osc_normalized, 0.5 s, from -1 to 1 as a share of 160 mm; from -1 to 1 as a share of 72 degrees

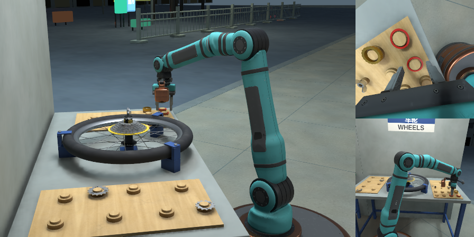R 336 -624 48, 0 0 -100, -93 38 0, 58. Camera 884 1358 601, -29 -92 -28, -95 30 0

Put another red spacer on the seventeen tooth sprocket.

[-0.004, 0.003, -0.055, 0.000, 0.000, 0.000, -0.05]
